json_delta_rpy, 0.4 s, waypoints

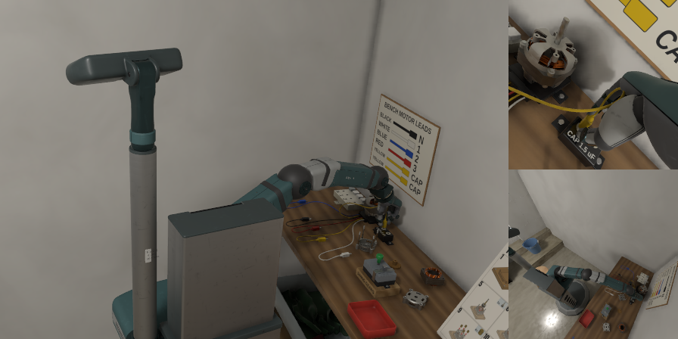R 190 -766 51, 11 0 -99, 0 -100 0, 9, tips 15 30 124, 15 64 125, 6 43 74. Base. Camera -1005 475 943, 79 -46 -40, -48 -88 7

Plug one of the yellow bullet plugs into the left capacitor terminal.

{"arm": {"position": {"x": 0.2, "y": 0.4, "z": 0.3}, "rotation": {"roll": 0.0, "pitch": 0.2, "yaw": 0.2}, "grip": 0.02, "thumb": {"thumb_x": 0.0, "thumb_y": 4.0, "thumb_z": 0.0}, "index": {"index_x": 0.0, "index_y": -4.0, "index_z": 0.0}, "middle": {"middle_x": -0.1, "middle_y": 0.0, "middle_z": 0.1}}}
